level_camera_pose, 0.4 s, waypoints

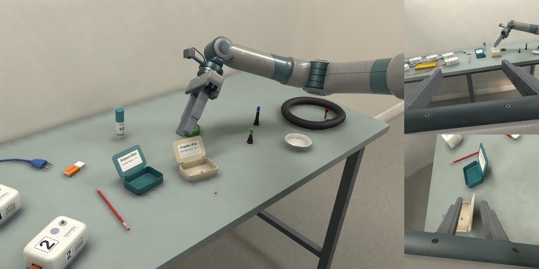R -9 586 1042, -33 64 -70, -43 56 71, 39. L 321 450 289, -64 7 77, 77 -2 64, 128. Camera 682, 3 50 87, 100 -6 0
R498646510467564430457556571039 L580612322436507577577498564128

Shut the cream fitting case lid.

R499652508468563429458558570039
